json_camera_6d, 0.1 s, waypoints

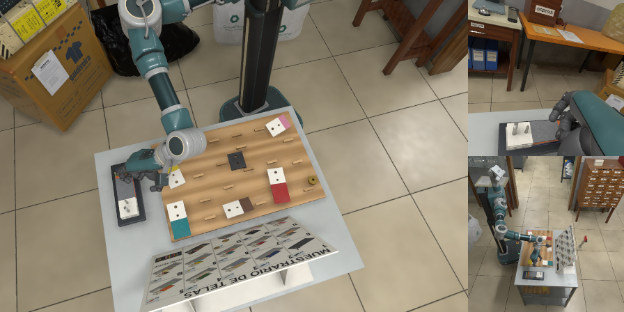R -253 83 854, -21 68 70, -95 -30 0, 35, tips 15 13 111, 15 81 112, 6 44 73, -10 40 64, -21 39 59. Base. Camera 946, 3 -43 -90
{"arm": {"position": [-0.253, 0.083, 0.854], "rotation": [-0.210, 0.672, -0.711, -0.955, -0.298, 0.000], "gripper": 0.035, "thumb": [0.015, 0.013, 0.111], "index": [0.015, 0.081, 0.112], "middle": [0.006, 0.044, 0.073], "ring": [-0.010, 0.040, 0.064], "little": [-0.021, 0.039, 0.059]}, "base": [0.000, 0.000, 0.000]}

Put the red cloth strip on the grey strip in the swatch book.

{"arm": {"position": [-0.200, 0.077, 0.858], "rotation": [-0.504, 0.481, -0.718, -0.833, -0.490, 0.257], "gripper": 0.034, "thumb": [0.015, 0.013, 0.111], "index": [0.015, 0.081, 0.111], "middle": [0.006, 0.043, 0.073], "ring": [-0.010, 0.040, 0.066], "little": [-0.021, 0.039, 0.059]}, "base": [0.000, 0.000, 0.000]}
